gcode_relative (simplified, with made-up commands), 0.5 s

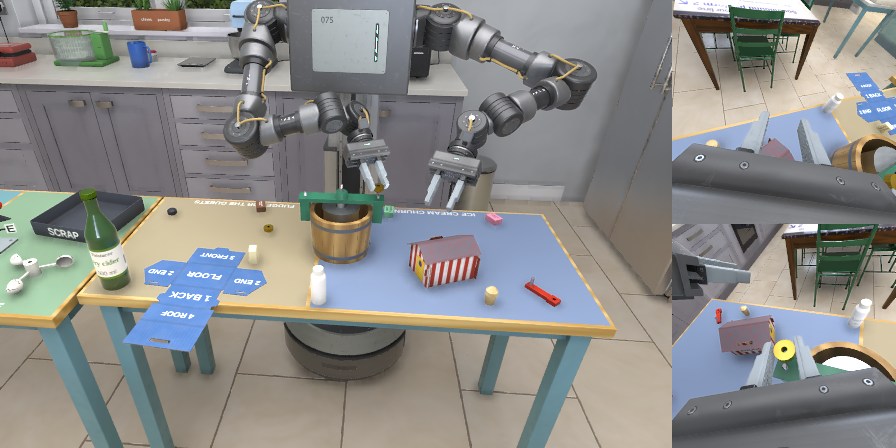R 447 112 209, 72 40 -57, 49 -87 0, 28. L 564 254 230, 74 -35 -57, -43 -90 0, 41. Base. Camera 1457 125 702, -85 -10 -52, -12 99 1

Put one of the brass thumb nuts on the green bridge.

T1 G91 G1 X-2.0 Y0.7 Z-1.1 A0.0 B0.0 C0.0 S0.0
